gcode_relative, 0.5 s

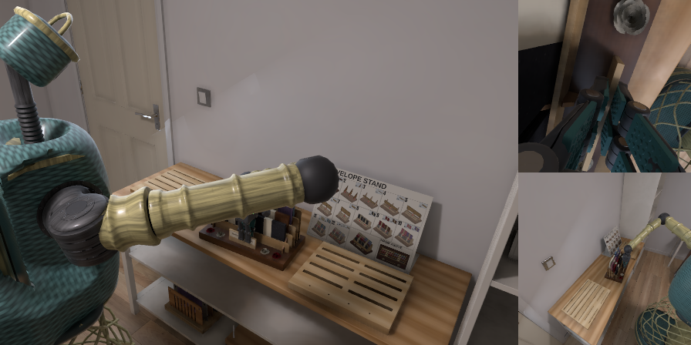R 653 -79 855, -1 4 -100, -95 -32 0, 5. Base. Camera -136 -992 1744, 61 65 -45, 74 -67 3

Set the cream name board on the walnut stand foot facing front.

G91 G1 X-0.3 Y1.7 Z-2.2 A-1.5 B-0.5 C0.0 S0.1
